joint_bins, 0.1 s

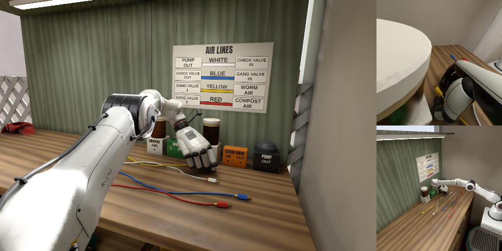R joints -11 58 41 -82 129 107, 763 -36 -2, 25 -26 -93, -72 -69 0, 22, tips 24 36 154, 25 96 156, 9 62 105, -14 57 94, -30 55 85. Torso joints 377. Base. Camera 1 -210 329, 93 32 -19, 34 -94 4

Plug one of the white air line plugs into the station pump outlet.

128 128 128 128 128 128 42 128 128 128 128 128 128 128 128 128 128 128 128 128 128 128 128 128 128 128
